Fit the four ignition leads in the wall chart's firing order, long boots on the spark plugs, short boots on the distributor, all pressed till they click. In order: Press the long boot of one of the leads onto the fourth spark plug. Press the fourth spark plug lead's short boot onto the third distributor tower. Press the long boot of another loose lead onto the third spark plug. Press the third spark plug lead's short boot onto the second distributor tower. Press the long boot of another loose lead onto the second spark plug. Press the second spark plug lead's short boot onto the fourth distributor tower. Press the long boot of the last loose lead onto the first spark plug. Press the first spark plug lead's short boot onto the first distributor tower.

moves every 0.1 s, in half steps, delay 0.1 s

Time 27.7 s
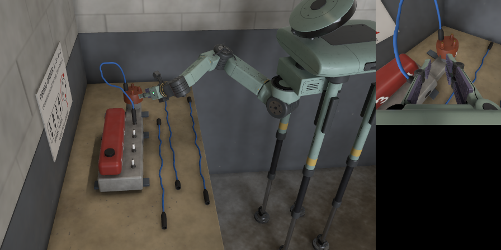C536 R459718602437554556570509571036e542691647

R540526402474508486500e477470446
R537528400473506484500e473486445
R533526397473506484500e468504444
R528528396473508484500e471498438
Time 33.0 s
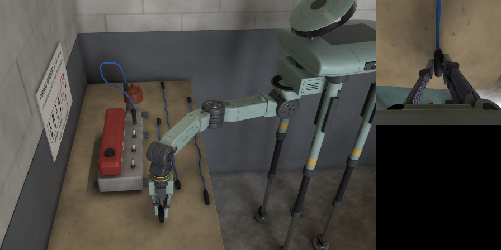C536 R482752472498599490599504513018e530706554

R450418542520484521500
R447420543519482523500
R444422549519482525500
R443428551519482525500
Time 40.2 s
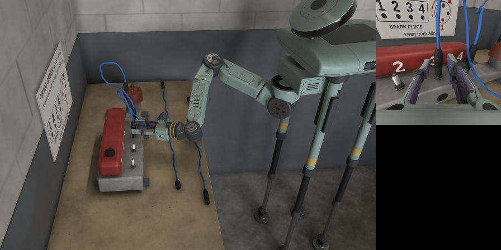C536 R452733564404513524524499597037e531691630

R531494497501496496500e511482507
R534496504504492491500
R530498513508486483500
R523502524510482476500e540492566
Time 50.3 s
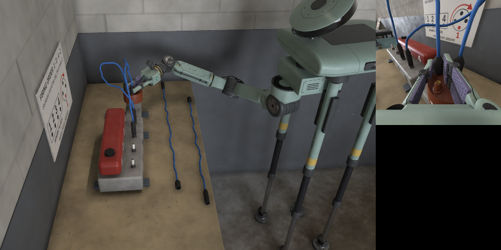C536 R440724628438514423422499562021e563744668

hold
R500506498
R500496498
R500494498
hold
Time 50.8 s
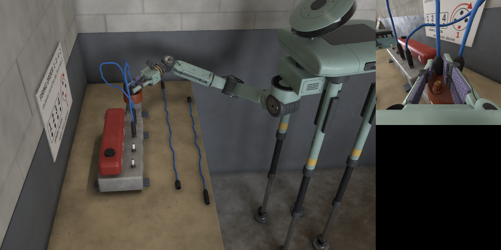C536 R440724628438515423422500562021e563744668

hold
hold
hold
R500498498500498502514
R500502498500498502509
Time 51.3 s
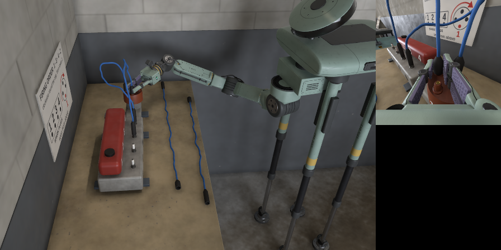C536 R440724628439516423422500562021e563743668

hold
hold
hold
hold
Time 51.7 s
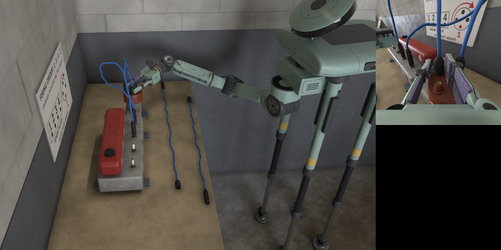C536 R440724628439515422421499561030e563743667

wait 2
R503498505
R508492510
R514484518
R520478521
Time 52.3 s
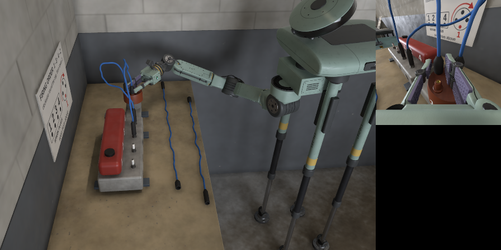C536 R441723629439515422421499561030e563743668

R535476518504498499500
R550476505509496496500
R566482482515494495500
R575490457519490496506
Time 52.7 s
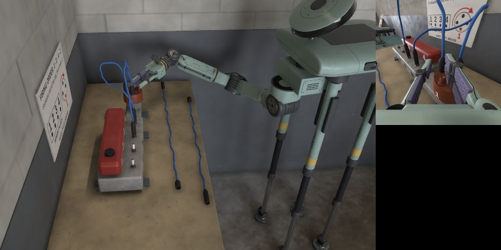C536 R447719632440517422421499561030e568741672

R573502439522490495500e545476527
R572508426524490495500
R567514419524488495500
R560518417524488493500
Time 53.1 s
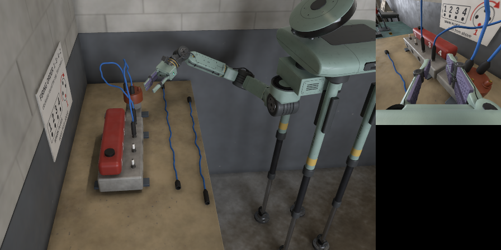C536 R464718620446533423417491555036e579736678

R556522414524490493500
R554522414524490495500
R551522411526488496500
R549524409526488494500
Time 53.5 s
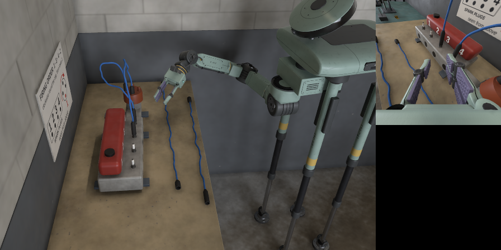C536 R477722601453549426413486547036e582729680

R545526410524490493500
R545526408525490491500
R543524411524490493500
R541524407524488493500
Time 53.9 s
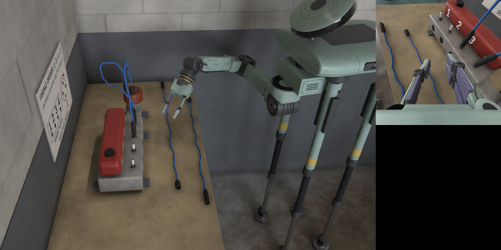C536 R487728581461564434409482537036e576716678

R539524410523488491500
R541524409523488491500
R541524407522490493500
R540522406522490493500
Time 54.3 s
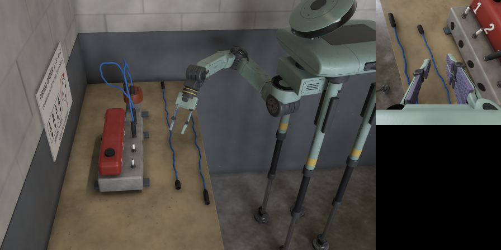C536 R495732564470576443405482526036e563701670

R540522406521488490500
R540522406521488490500
R541522409521488490500e428474408
R541520411518488492500e428496402
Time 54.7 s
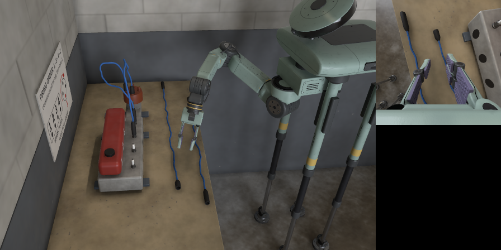C536 R505738540481588456402486514036e547689652

R541522407518486492500e433494395
R541522407519486490500e438504386
R543522409521486490500e443516381
R544524414520486492500e457510380
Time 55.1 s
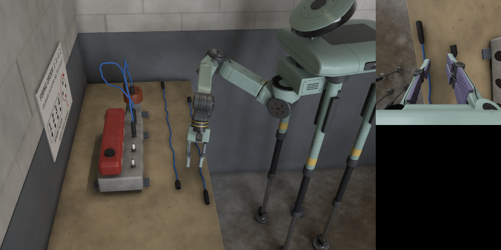C536 R514743520492594468400492502036e532688629

R540528421520488492500
R533528436518490494500
R522522458511492496500
R512516476507496497500
